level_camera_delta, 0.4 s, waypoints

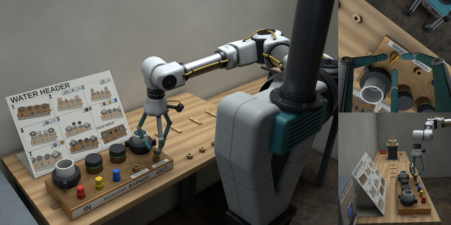R -35 686 1027, 0 100 0, -70 0 -72, 37, tips 0 -25 199, 21 12 200, -22 13 200. Base. Camera 787, 1 47 88, 100 -1 0

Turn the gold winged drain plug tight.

R500500500500379500501t500500500i500500500m500500500 B500500500
